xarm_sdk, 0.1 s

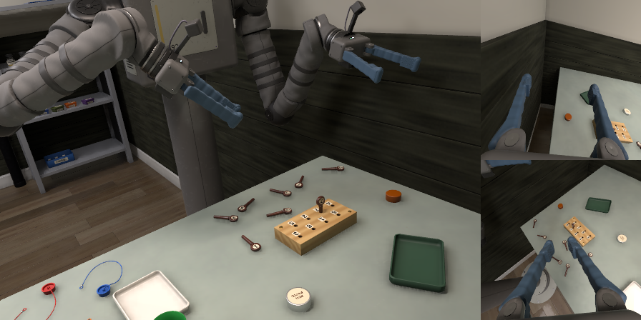R 522 -106 1037, 27 65 -71, 90 -43 -6, 31. L 588 286 1053, 96 8 -28, 9 -99 4, 124. Camera 1188 -444 1274, -81 42 -41, 50 86 -12
right.set_servo_cartesian([521.6, -106.0, 1036.7, -175.0, -44.6, 60.7])
right.set_gripper_position(210)
left.set_servo_cartesian([588.3, 285.6, 1053.3, 171.1, -73.4, 14.0])
left.set_gripper_position(850)

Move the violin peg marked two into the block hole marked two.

right.set_servo_cartesian([563.8, -90.8, 989.1, -175.8, -48.5, 69.3])
left.set_servo_cartesian([588.4, 285.6, 1053.3, 171.0, -73.4, 14.0])
